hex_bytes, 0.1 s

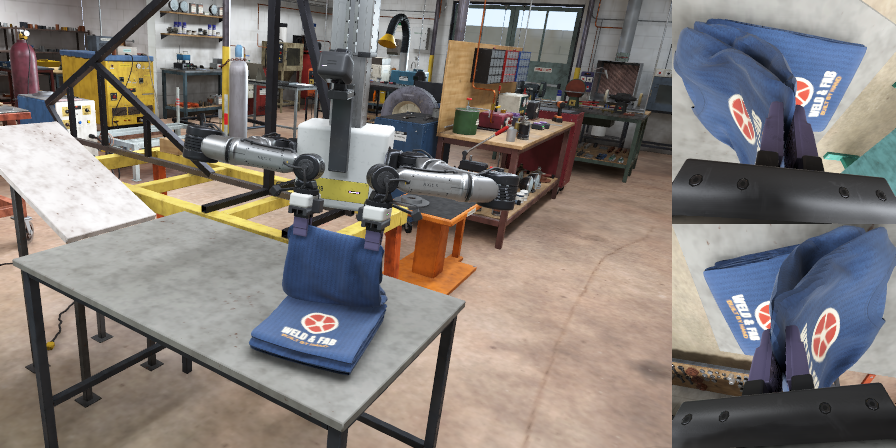R -58 495 1367, -6 99 -15, 34 17 93, 8. L 131 496 1297, -6 99 -15, -34 -16 -93, 6. Base. Camera 762, 2 32 95, 100 -7 0

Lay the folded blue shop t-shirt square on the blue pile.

8047D18297E78017FFF138018308288158007FEF21800800800
